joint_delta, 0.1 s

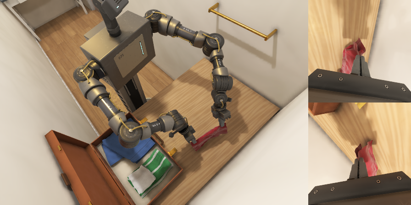R joints 81 14 -104 86 -56 -35 90, 633 -80 904, 52 8 -85, -79 44 -43, 2. L joints 80 17 -94 68 -52 -16 25, 704 103 932, 42 -23 -88, 83 -29 48, 2. Torso joints 811. Base. Camera 749 -359 1927, -41 28 -87, 74 66 -14

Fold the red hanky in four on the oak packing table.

R510499487468533505429499 L489498506487532480506501 B500500500
